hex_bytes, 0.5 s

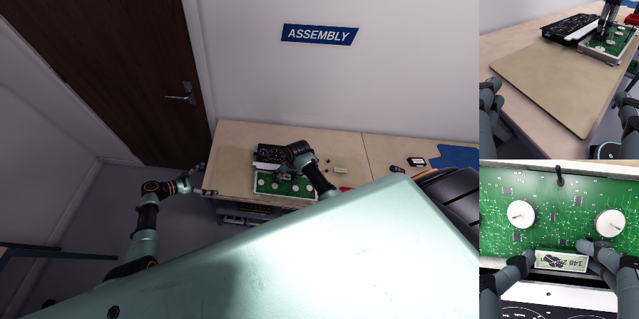R 221 792 356, 5 100 0, -100 5 -2, 51, tips 0 -35 145, 12 27 146, -12 39 147. L -142 750 334, 79 42 44, 49 0 -87, 126, tips 0 75 145, 12 -74 147, -12 -74 147. Base. Head -20 60. Camera 828, 0 87 50, 100 0 0

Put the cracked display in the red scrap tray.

8007F47B077A7FF7FFC0580089A7DC8007987E680078A7E6800800800800800800000800800800800800800800800800800800800800800
